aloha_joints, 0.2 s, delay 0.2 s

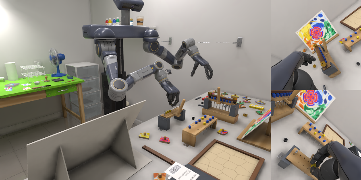R joints 19 52 -88 108 17 -96 76, 428 -1 121, 0 0 -100, 100 1 0, 3, tips 14 38 123, 23 55 125, 5 55 125, -11 42 56, -22 42 51. L joints 67 63 -65 118 51 -92 33, 462 271 249, 0 0 -100, -100 0 0, 96, tips 15 12 123, 21 -106 124, 4 -106 125, -13 -107 122, -28 -104 102. Torso joints 615. Base. Camera 958 -848 509, -67 68 -29, 71 70 -1
[1.170, 1.094, -1.140, 2.051, 0.894, -1.609, 0.569, 1.00, 0.015, 0.012, 0.123, 0.021, -0.106, 0.124, 0.004, -0.106, 0.125, -0.013, -0.107, 0.122, -0.028, -0.104, 0.102, 0.338, 0.909, -1.527, 1.888, 0.293, -1.680, 1.335, 0.03, 0.014, 0.038, 0.123, 0.023, 0.055, 0.125, 0.005, 0.055, 0.125, -0.011, 0.042, 0.056, -0.022, 0.042, 0.051, 0.615, 0.000, 0.000, 0.000]

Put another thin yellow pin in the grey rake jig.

[1.172, 1.091, -1.143, 2.052, 0.892, -1.607, 0.568, 1.00, 0.015, 0.012, 0.123, 0.021, -0.106, 0.124, 0.004, -0.106, 0.125, -0.013, -0.107, 0.122, -0.028, -0.104, 0.102, 0.367, 0.866, -1.609, 1.847, 0.236, -1.607, 1.366, 0.00, 0.014, 0.047, 0.120, 0.022, 0.051, 0.123, 0.005, 0.050, 0.122, -0.011, 0.042, 0.056, -0.022, 0.042, 0.051, 0.616, 0.000, 0.000, 0.000]
